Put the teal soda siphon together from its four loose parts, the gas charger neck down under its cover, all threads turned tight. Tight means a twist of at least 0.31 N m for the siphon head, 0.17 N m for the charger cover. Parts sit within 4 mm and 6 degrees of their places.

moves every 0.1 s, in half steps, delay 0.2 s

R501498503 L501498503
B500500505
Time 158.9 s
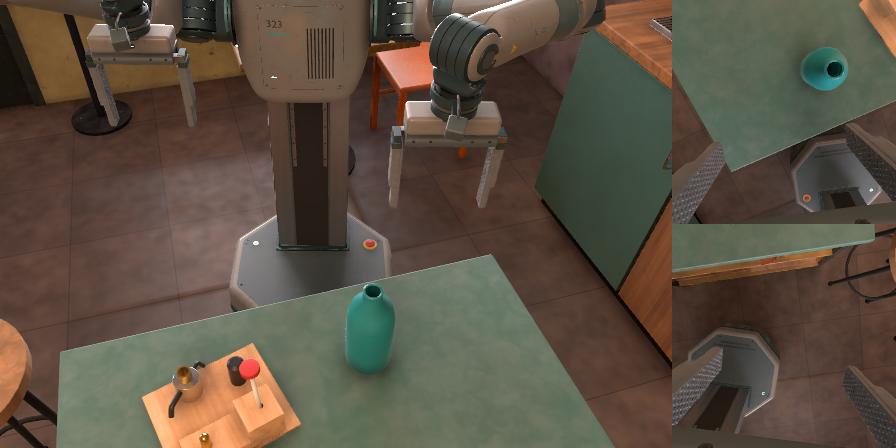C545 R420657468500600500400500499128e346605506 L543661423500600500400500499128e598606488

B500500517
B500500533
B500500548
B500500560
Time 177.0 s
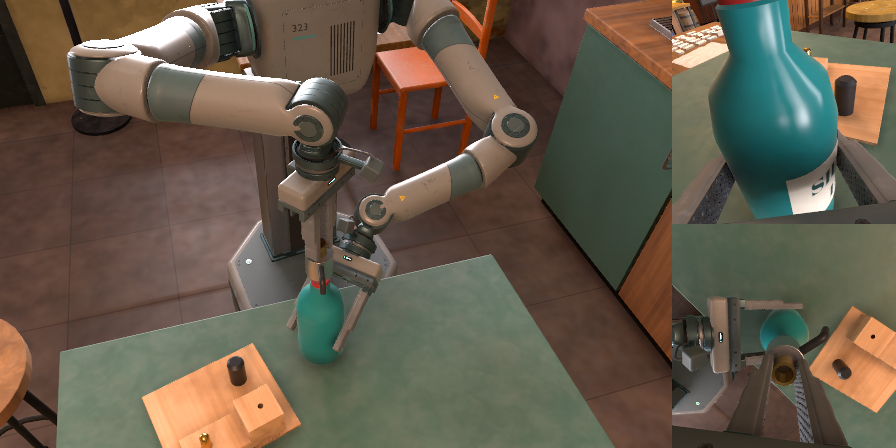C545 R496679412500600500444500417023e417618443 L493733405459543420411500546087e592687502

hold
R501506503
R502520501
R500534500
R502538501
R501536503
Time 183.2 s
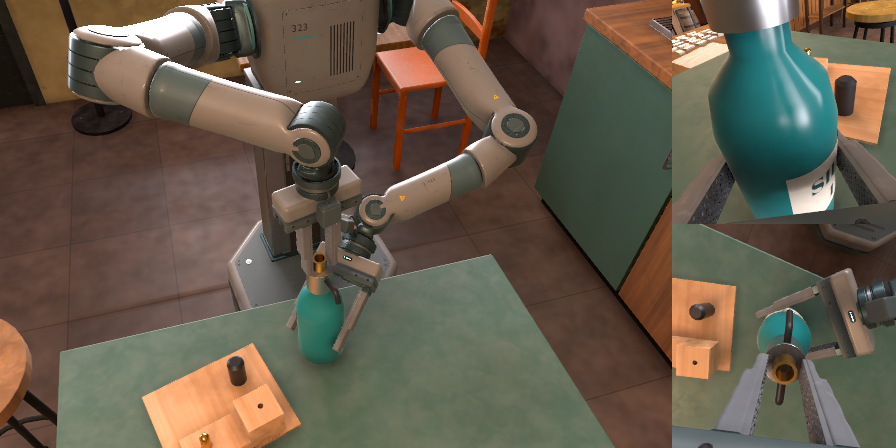C545 R496688412500600500573500569034e417614444 L493733405459543420411500546087e592687503

R501498503500358500500
R501498503500358500500e501526491
R501498503500358500500
R502498504500358500500
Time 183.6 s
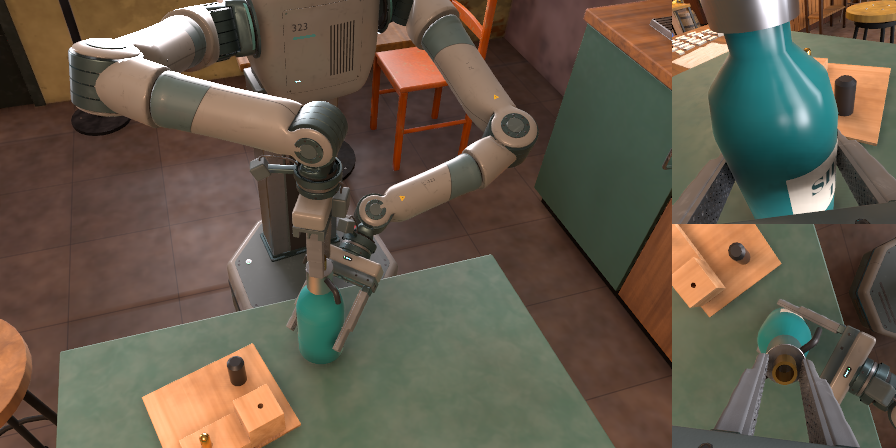C545 R496688412500600500499500600034e417619443 L493733405459543420411500546087e592687503

R501498506500358500500
R501498503500358500500e505522493
R501498503498358499500
R501496503500358500500
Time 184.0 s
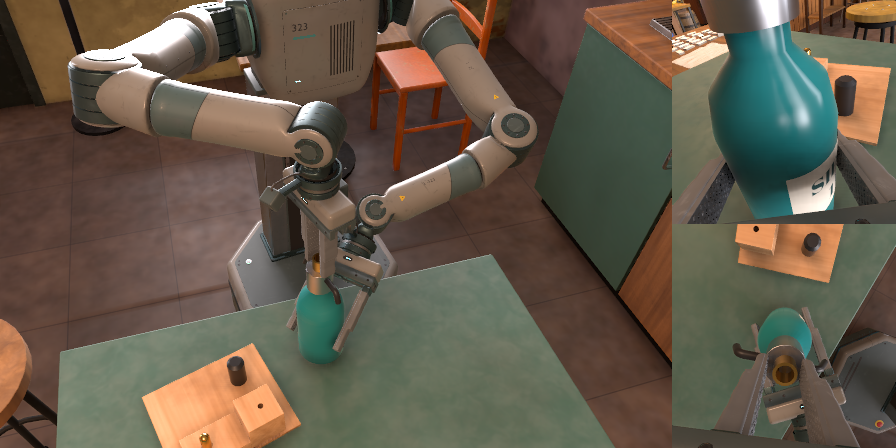C545 R496688412500600500426500567034e416622442 L493733405459543420411500546087e592687503

R502498504499358502500
R501498503499358502500e506518495
R501498503500358500500
R501498503500358500500
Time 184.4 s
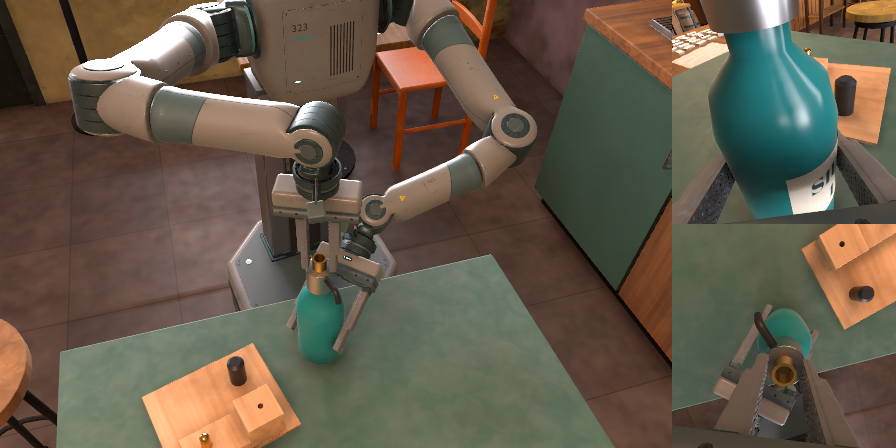C545 R496688412500600500402500481034e417625441 L493733405459543420411500546087e592687503

R501498503500366500500e506518495
R501498503498404499500
R502498504498448499500
hold
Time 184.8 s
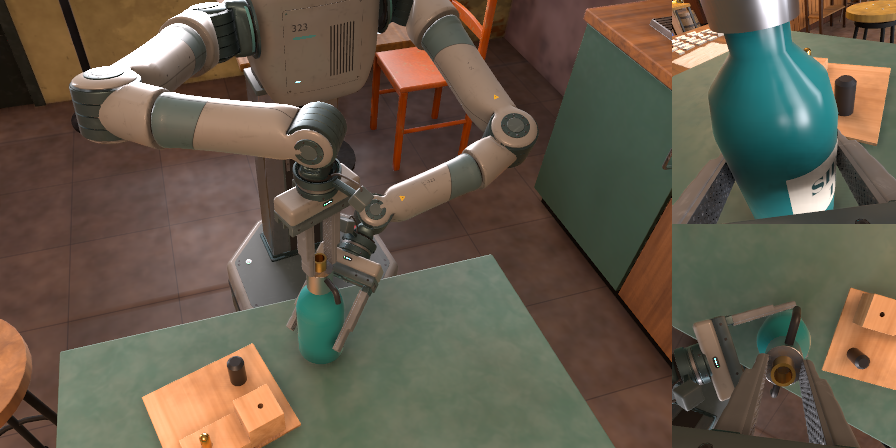C545 R496688411500600500433500426034e416628440 L493733405459543420411500546087e592687503

hold
hold
hold
R499496504500502500483
R499496504500514500500
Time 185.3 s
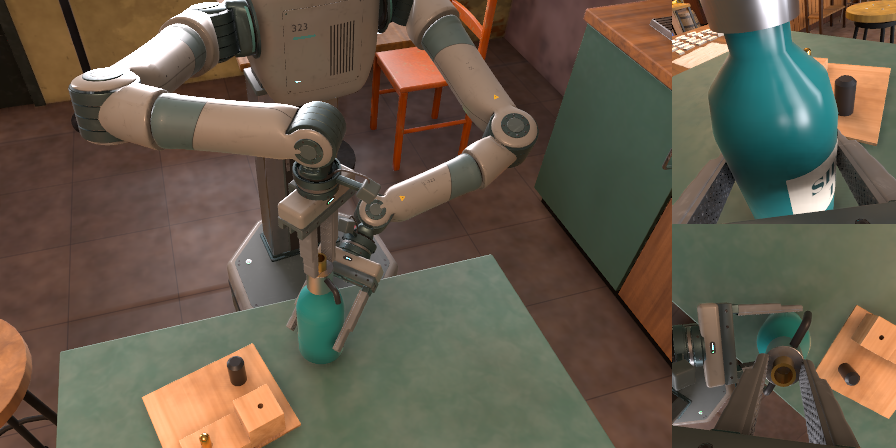C545 R497688412501600500440500420034e416628440 L493733405459543420411500546087e592687503

R501496503500552500500
R501498503500594500500
R501498503502624501500e508484503
R501498503502636501500
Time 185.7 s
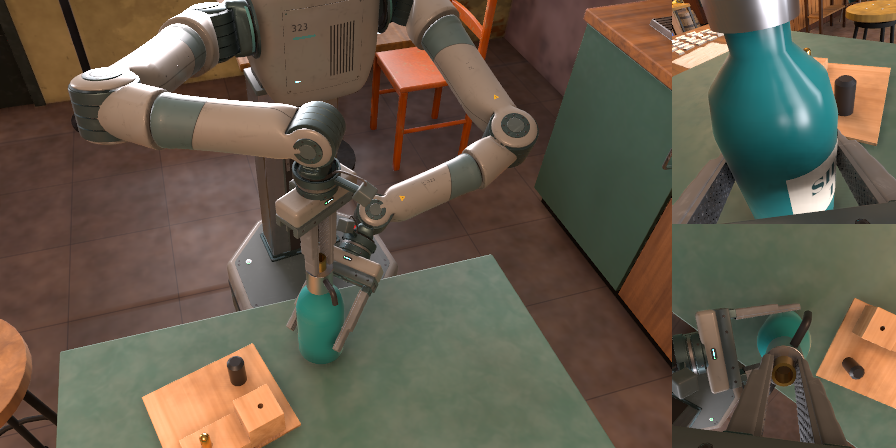C545 R496688412501600500422500437023e416628440 L493733405459543420411500546087e592687502

R502498504502640501500
R502498504500642500500
R502498504500642500500e508484503
R502498504500642500500
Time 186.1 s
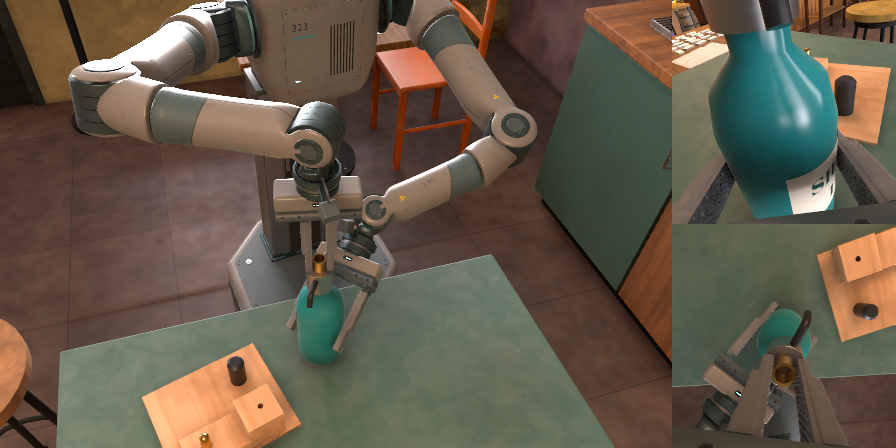C545 R496688412500600500401500512023e417625441 L493733405458543420411500546087e592687503

R501498503500642500500
R501498503500642500500e507482505
R501498503500642500500
R502498504500642500500
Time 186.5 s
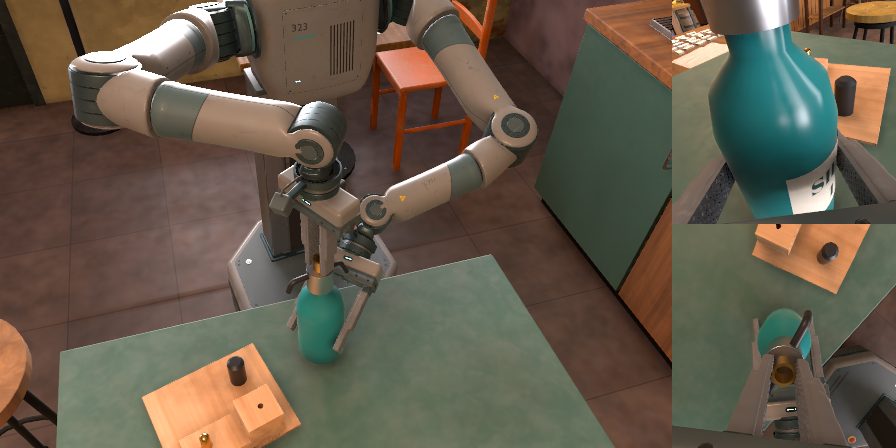C545 R496688412500600500441500581023e417621442 L493733405458543420411500546087e592687503

R502498504500642500500e508480506
R502498504500642500500
R501498503498644499500
R501498503500644500500
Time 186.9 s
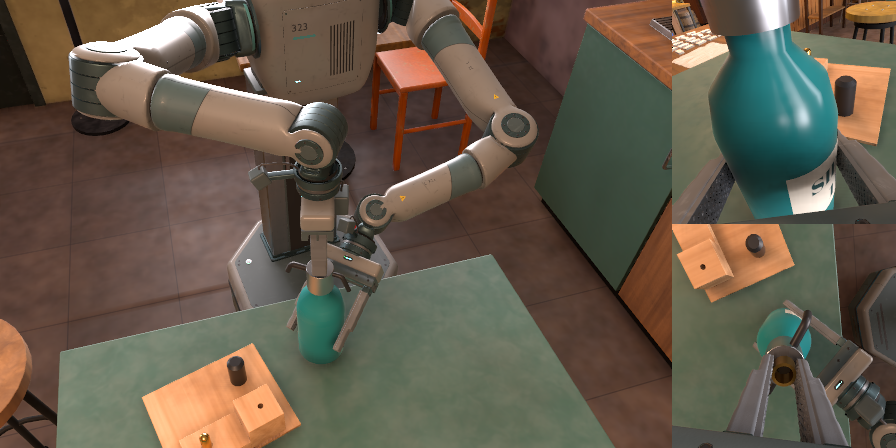C545 R496688412500600500519500598023e417617443 L493733405458543420411499546087e592687503

R501498503500642500500e510476507
R501498503500642500500
R502498504500642500500
R502498504500642500500
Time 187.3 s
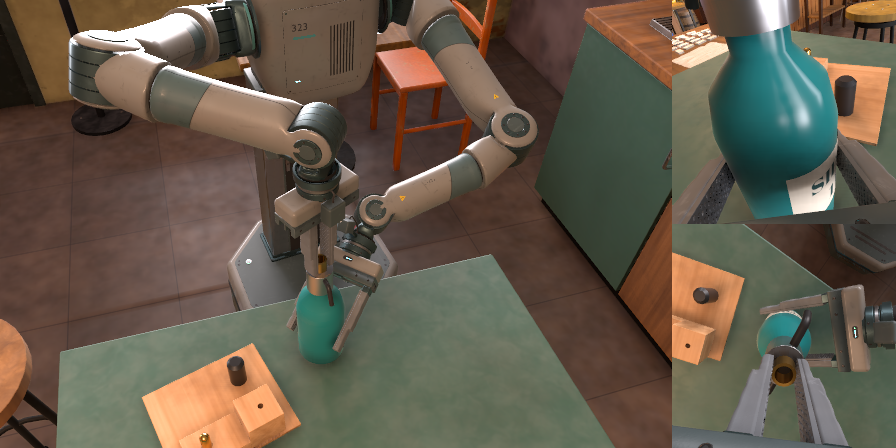C545 R496688412500600500585500552023e418613445 L493733405458544420411500546087e592687502

R503498502500642500500e515474510
R502498501500642500500
R502498501500642500500
R501498503500642500500
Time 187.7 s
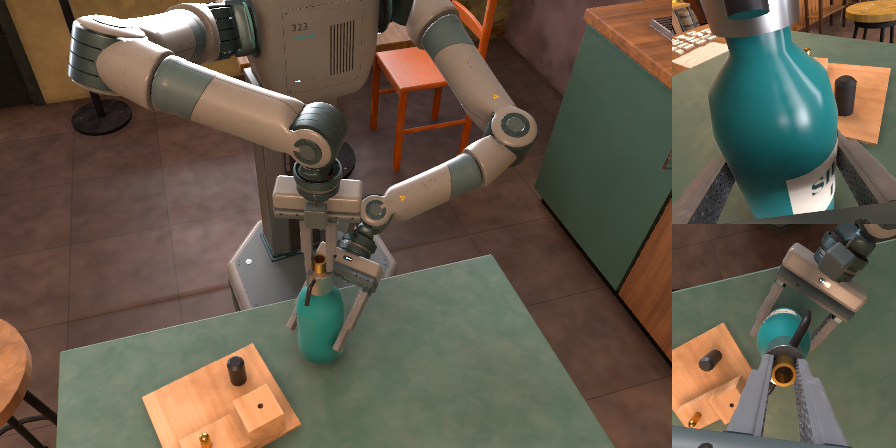C545 R496688412500600500596500473023e419609446 L493733405458543420411500546087e592687502

R501498503500642500500e518468512
R501498503500642500500
R501498503500642500500
R501498503500636500500
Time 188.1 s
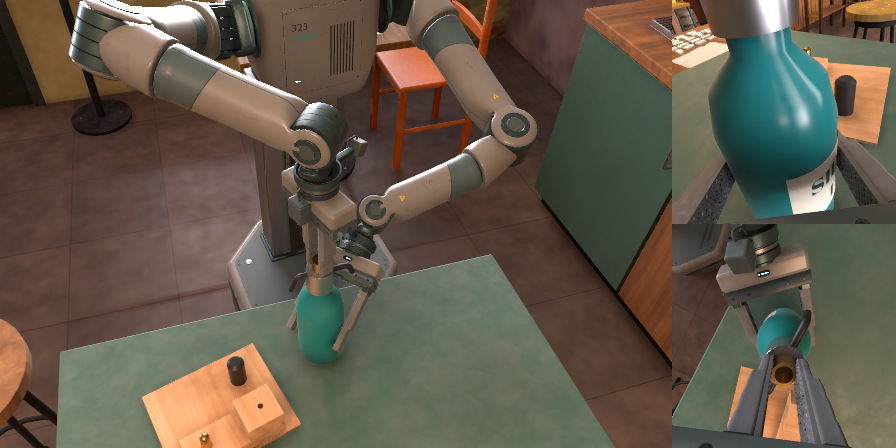C545 R496689412500600500546500411023e422603449 L493733405459544420411500546087e592687502

R501498503500598500500
hold
hold
hold
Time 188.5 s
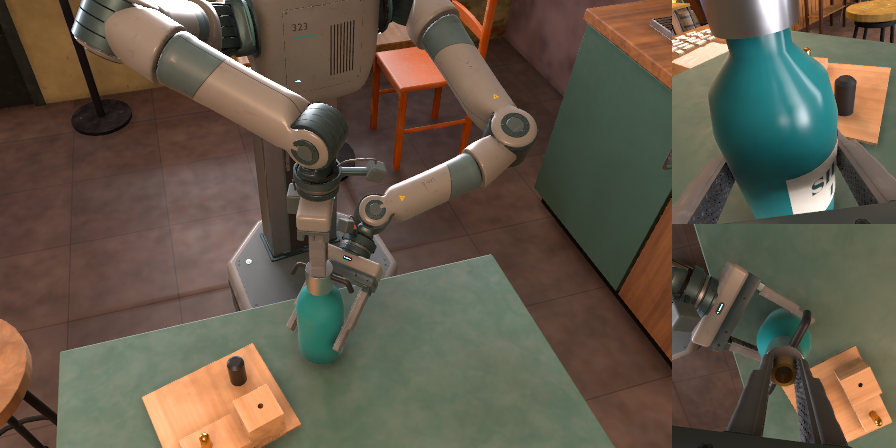C545 R496689412500600500486500401023e424599451 L493733405459543420411500546087e592687502

hold
hold
R501498503498498499511
R501498503498486499500
R501498503500448500500
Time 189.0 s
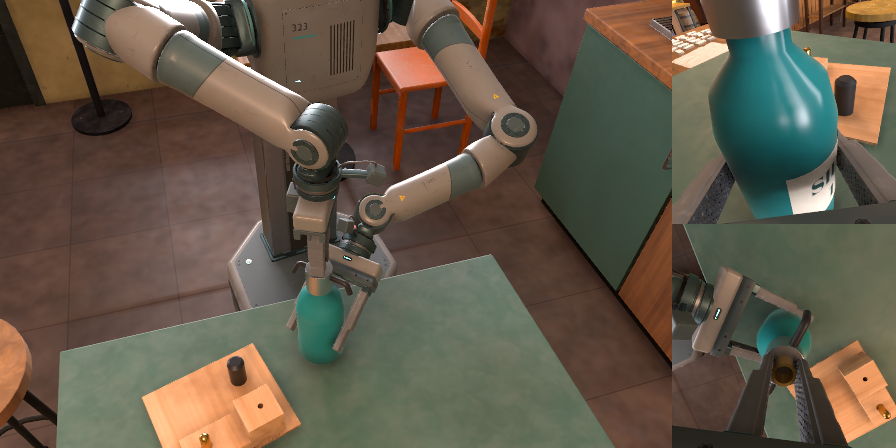C545 R496689412500600500484500401025e423599451 L493733405459543420411500546087e592687502

R502498504500406500500
R502498504500374500500
R501498503498362499500e492536483
R501498503498358499500
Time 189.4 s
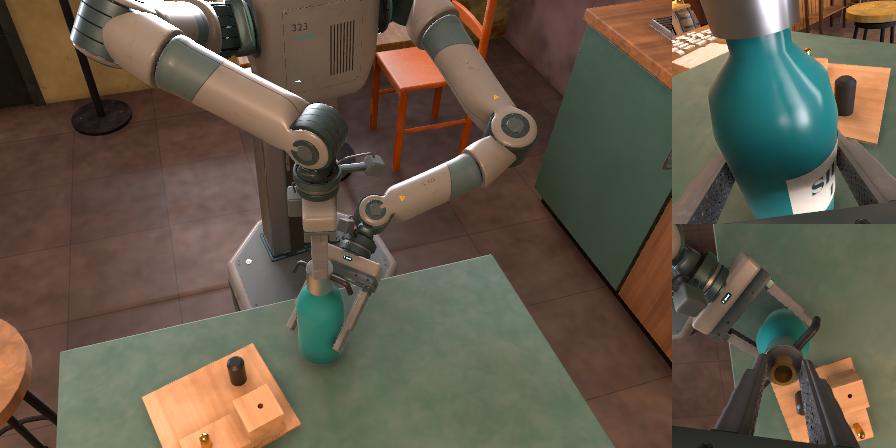C545 R496689412500600500527500404034e422602449 L493733405459543420411500546087e592687503

R501496503497356501500
R502498504499356502500
R502498504499356502500
R501498503500356500500e497532486
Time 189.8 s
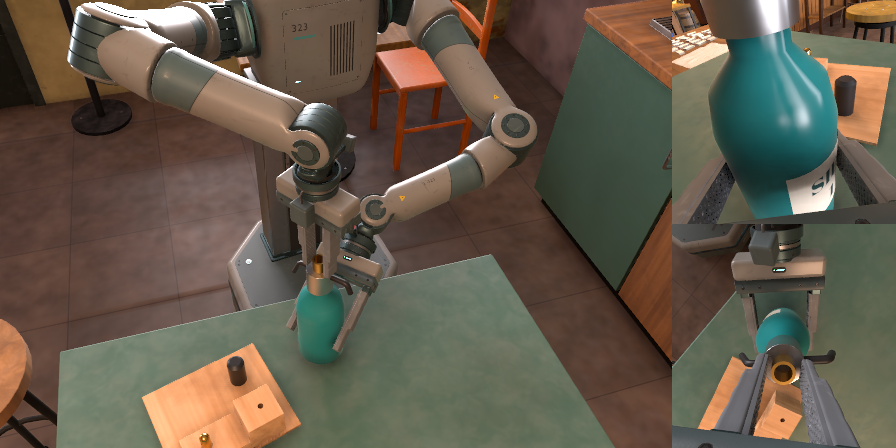C545 R496689412500600500589500455034e419608447 L493733405459543420411500546087e592687503

R501498503500356500500
R499498504500356500500
R502498504500356500500
R501498503500356500500e501530488
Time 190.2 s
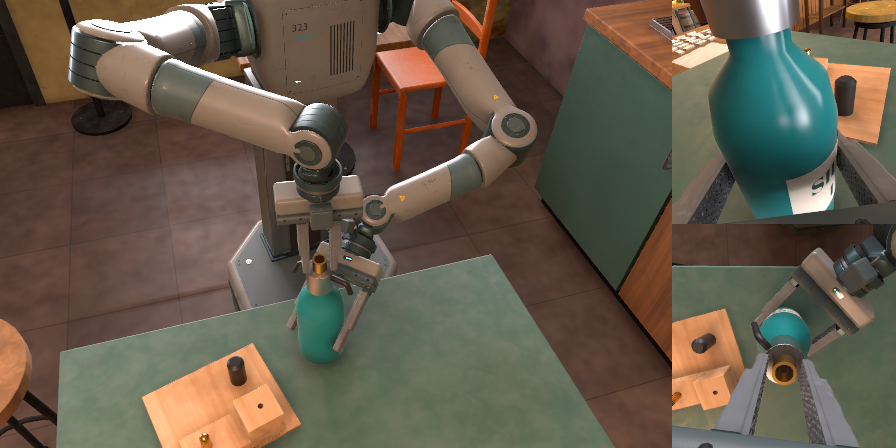C545 R496689412500600500593500536034e418613445 L493733405459543420411500546087e592687503

R501498503500356500500
R501498503498356499500
R501498503500356500500e501526491
R501496503500356500500
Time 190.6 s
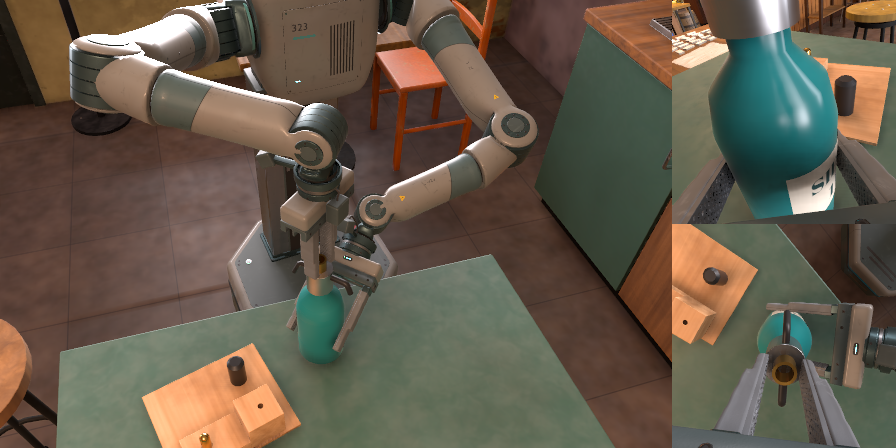C545 R496689412500600500536500593034e417617443 L493733405459543420411500546087e592687503

R502496504500356500500
R502498504500356500500e503524492
R501498503500356500500
R501498503500356500500
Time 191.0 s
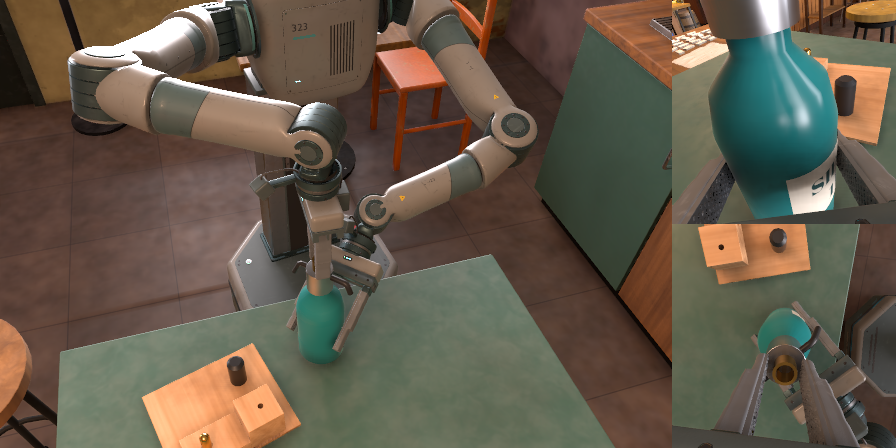C545 R496689412500600500445500584034e417621442 L493733405459543420411500546087e592687503

R501498503500356500500e503518495
R501498503500356500500
R501496503498356499500
R502496504498356499500
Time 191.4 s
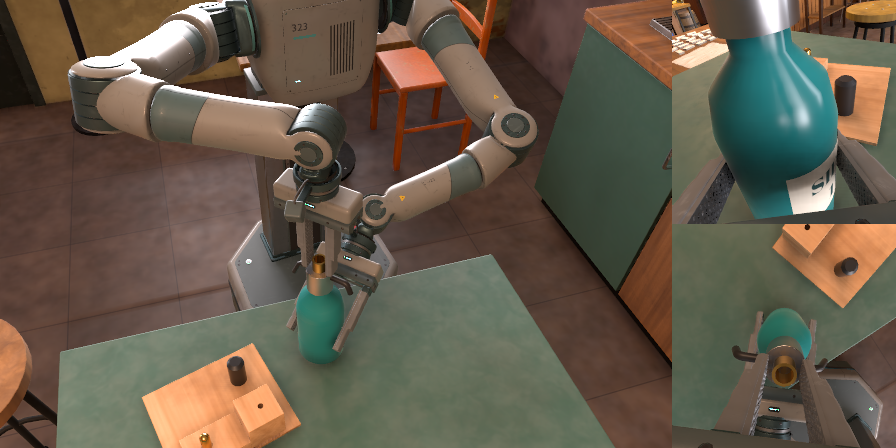C545 R496689412500600500403500526034e416624441 L493733405459543420411500546087e592687503

R501498506499356502500
R502498504499356502500e509520494
R501498503499364502500
R501498503500402500500
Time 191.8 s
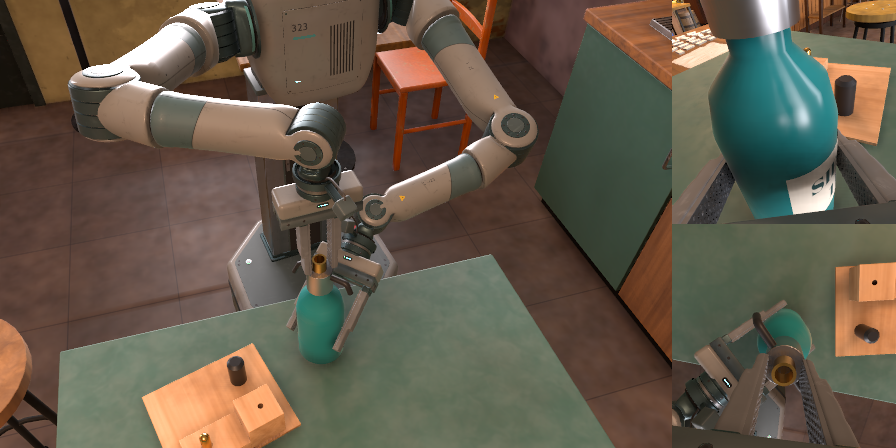C545 R497689412500600500416500446034e416628440 L493733405459543420411500546087e592687503

R501498503500446500500
hold
hold
hold
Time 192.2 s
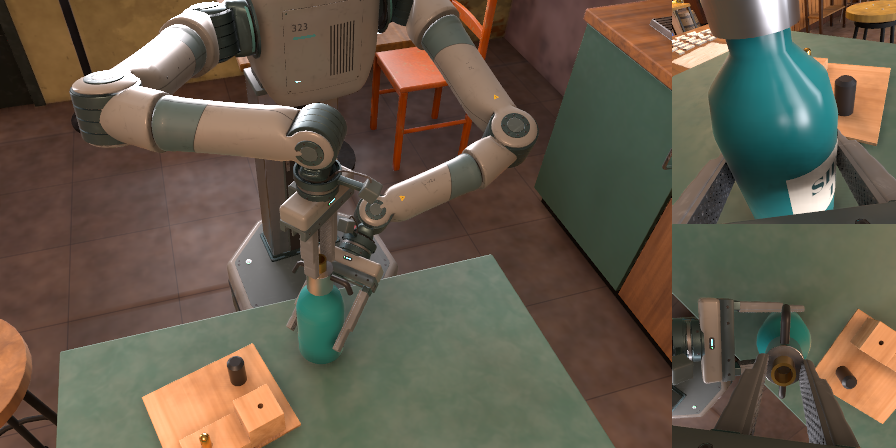C545 R496689412500600500446500416034e417629440 L493733405459543420411500546087e592687503

hold
R501498503500504500483
R501498503500514500500
R501498503500552500500e504494501
R501498503500594500500
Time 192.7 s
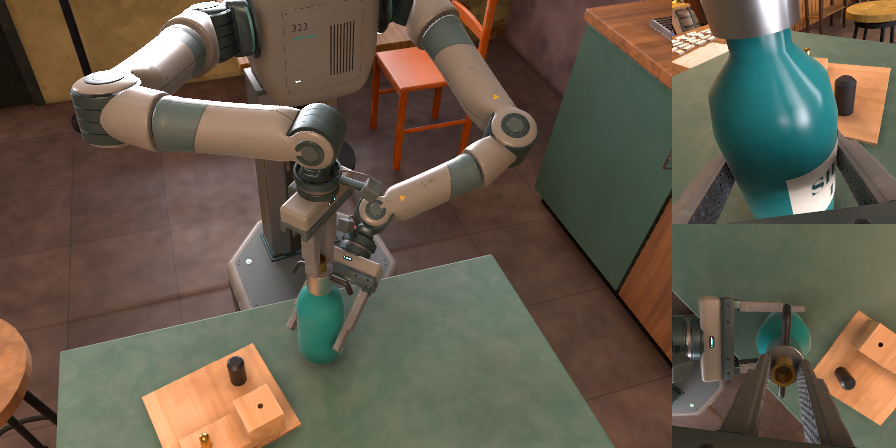C545 R496689412500600500445500417023e417629440 L493733405459543420411500546087e592687503

R501498503500626500500
R502498504500640500500e505484503
R502498504500644500500
R502498504500644500500
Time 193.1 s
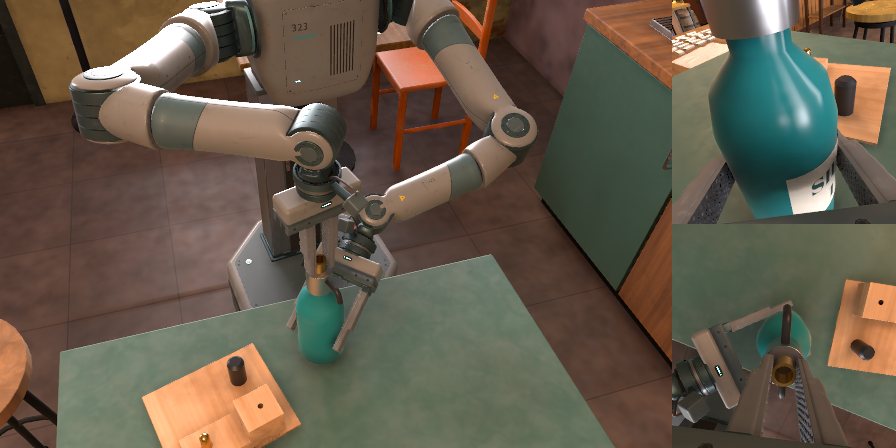C545 R496689412500600500407500464023e416627441 L493733405459543420411500546087e592687503

R502498504500644500500e504480505
R501498503500644500500
R502498504500644500500
R502498504500644500500
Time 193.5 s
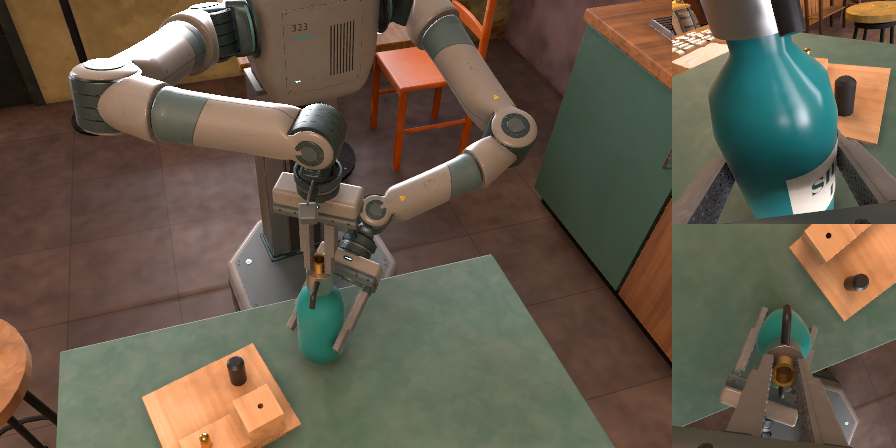C545 R496689412500600500411500545023e417623441 L493733405458543420411500546087e592687503

R502498504500644500500
R502498504498644499500e507482505
R501498503498644499500
R501498503498644499500
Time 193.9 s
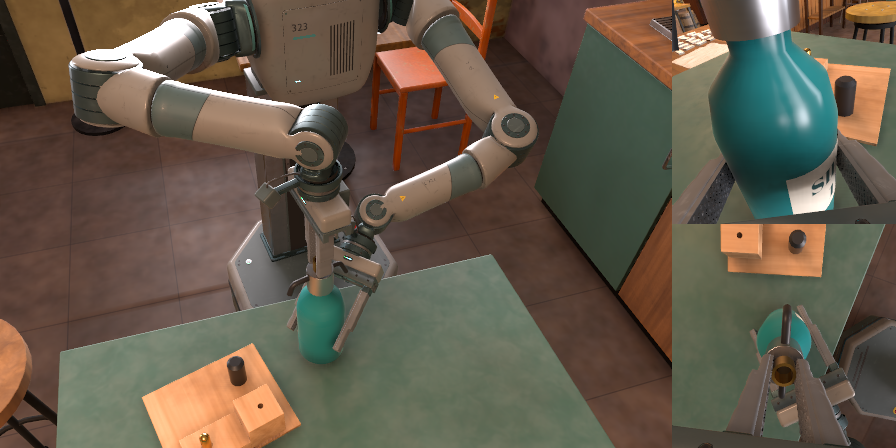C545 R496689412500600500474500596023e417621442 L493733405458543420411500546087e592687503

R502498501498644499500e507476507
R502498501498644499500
R502498501500644500500
R501498503500644500500
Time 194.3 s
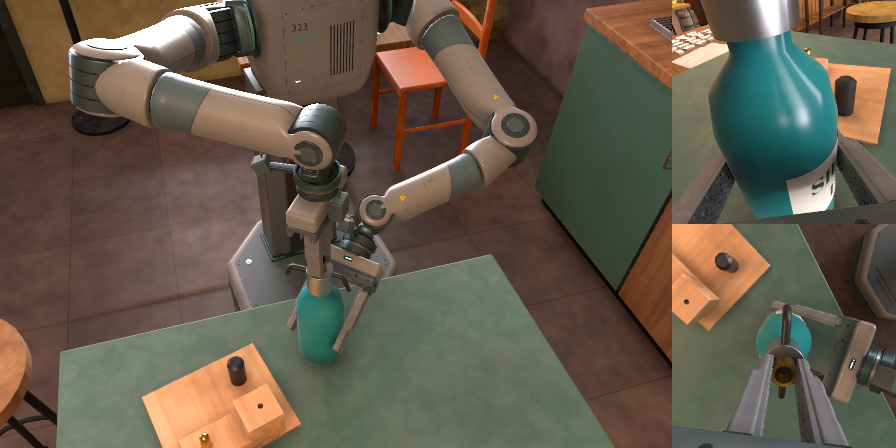C545 R496689412500600500562500578023e418616444 L493733405458543420411500546087e592687503

R501498503500644500500e512476508
R502498504500644500500
R502498504500646500500
R503498502500646500500
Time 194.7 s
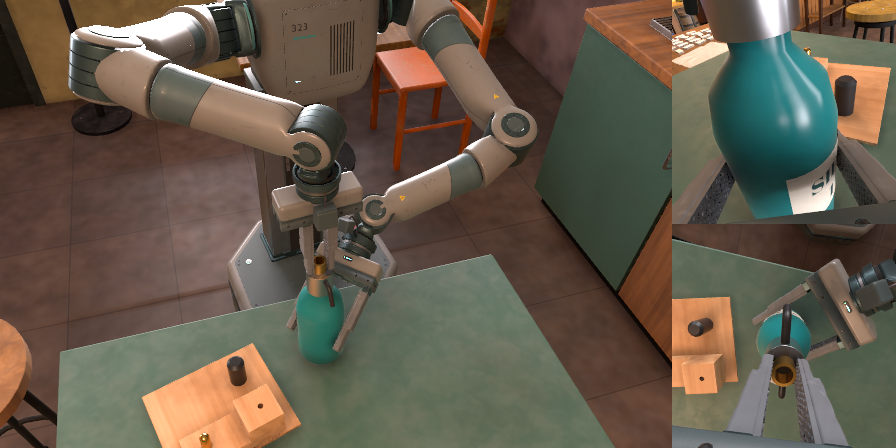C545 R496689412500600500599500517023e418612445 L493733405459544420411500546087e592687502

R502498501500644500500e516474508
R501498503500644500500
R501498503500644500500
R501498503500644500500e521466515
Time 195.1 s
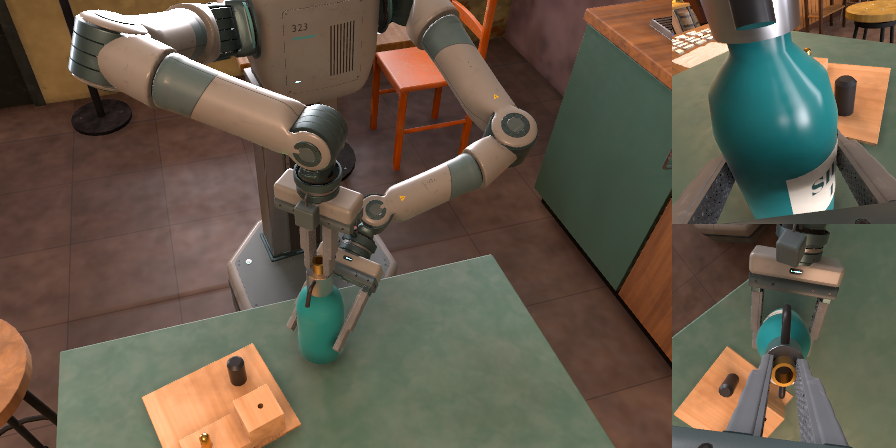C545 R496689412500600500571500430023e420607447 L493733405459544420411500546087e592687502

R501498503500644500500
R501498503500636500500
R501498503499598502500
R501498503499554502500
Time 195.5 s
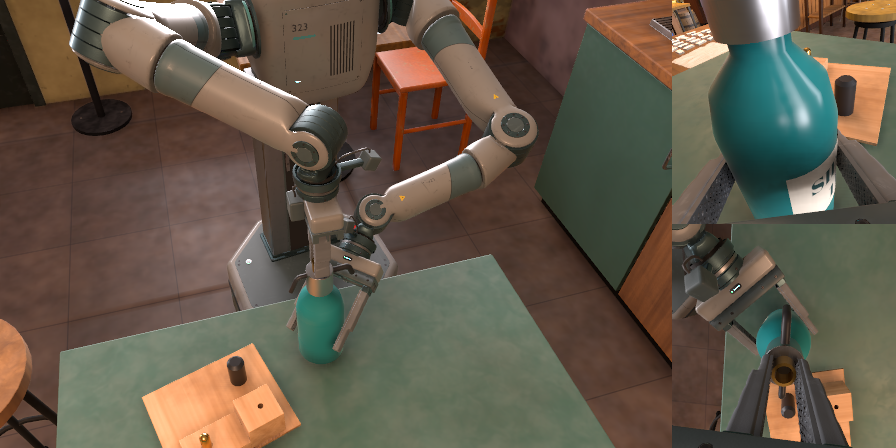C545 R496689412501600500507500400023e422601450 L493733405459543420411500546087e592687502

hold
hold
hold
hold
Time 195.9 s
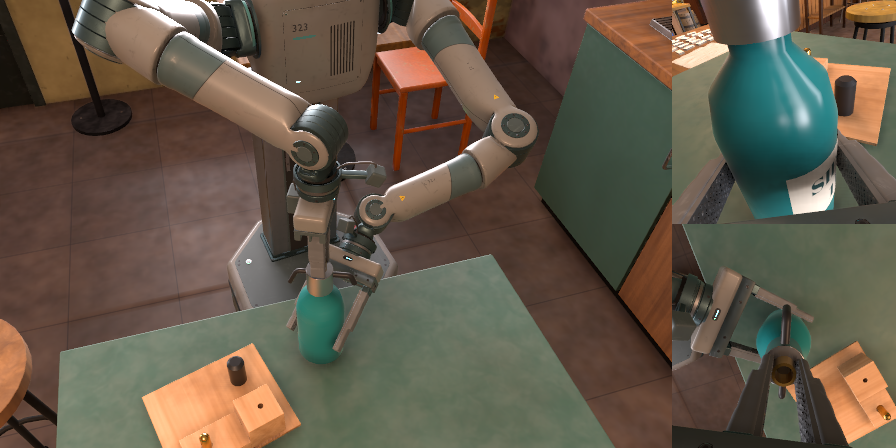C545 R497689412500600500484500401023e423599451 L493733405459543420411500546087e592687502

R501498503500496500511
R501498503500486500500
R501498503500448500500
R501498503499406502500
R501498503499374502500
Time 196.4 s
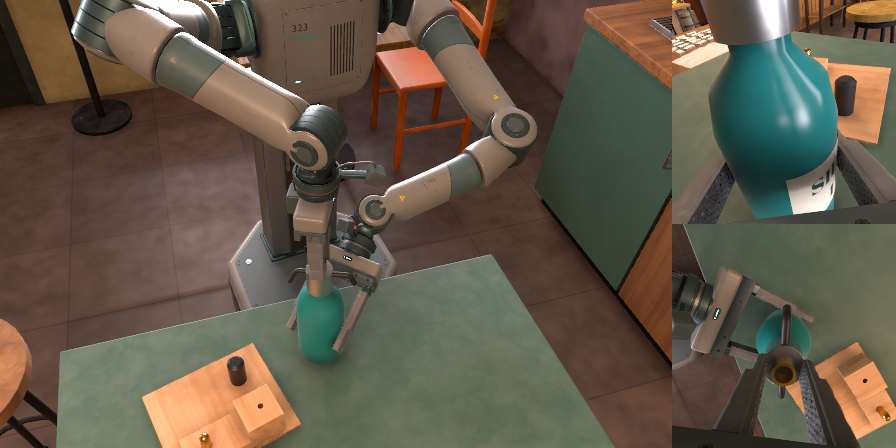C545 R496689412501600500489500401034e423600450 L493733405459543420411500546087e592687503

R501496503498362499500
R502498504500358500500
R501498503500356500500e494534484
R501498503500356500500
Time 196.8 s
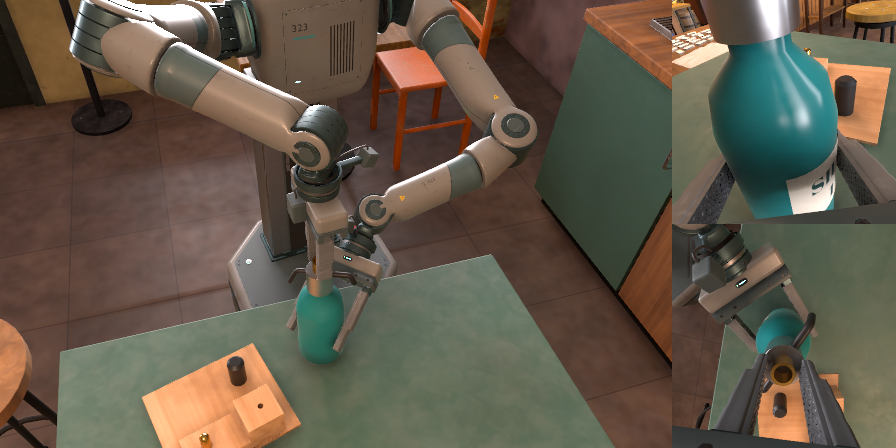C545 R496689412500600500555500416034e420606448 L493733405459543420411500546087e592687503

R501498503498356499500
R501498503498356499500
R501498503498356499500e498530489
R501498503500356500500
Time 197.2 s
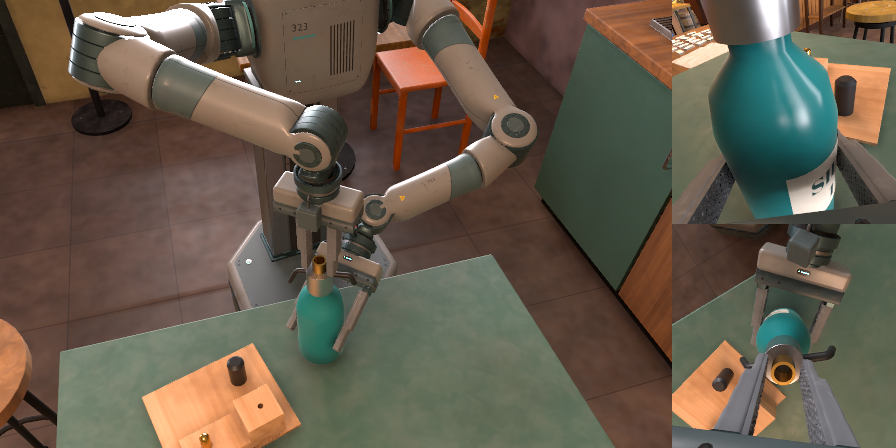C545 R497689412500600500599500485034e418611445 L493733405459543420411500546087e592687503

R502498504500356500500
R502498504500356500500
R502496504498356499500e500526490
R499498504498356499500
